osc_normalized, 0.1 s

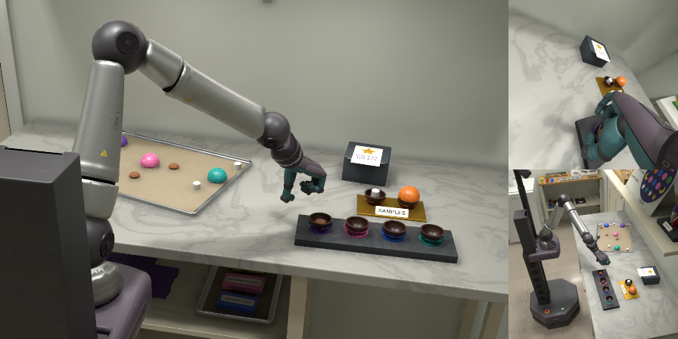R 463 -363 73, 0 0 -100, 73 -68 0, 24, tips 17 20 106, 16 74 108, 6 44 74, -10 41 64, -22 39 59. Base. Camera -783 -416 763, 89 12 -45, 15 -99 4

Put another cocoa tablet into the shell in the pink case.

[0.075, 0.125, -0.002, -0.001, 0.000, 0.023, 0.51, 0.000, 0.000, 0.000, 0.000, 0.000, 0.000, 0.000, 0.000, 0.000, 0.000, 0.000, 0.000, 0.000, 0.000, 0.000, 0.000, 0.000, 0.000]
